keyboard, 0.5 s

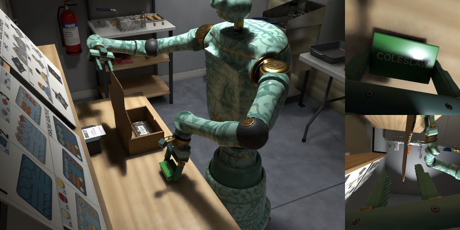R -297 592 1321, 36 26 -90, 84 32 43, 40. L -8 840 948, -27 96 -11, -38 0 92, 90. Base. Camera 867, 0 53 85, 100 0 0

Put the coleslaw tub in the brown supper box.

L> a21 r80 w47 x3
